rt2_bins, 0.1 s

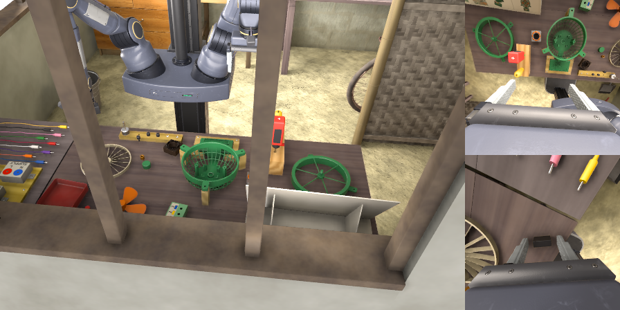R 324 -315 21, 0 0 -100, -87 -50 0, 58. L 407 323 401, 0 0 -100, 0 -100 0, 110. Base. Camera 1553 380 1085, -73 -7 -68, -10 99 1

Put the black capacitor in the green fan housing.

0 128 128 128 128 128 128 189 128 128 128 128 128 128 0 128 128 128
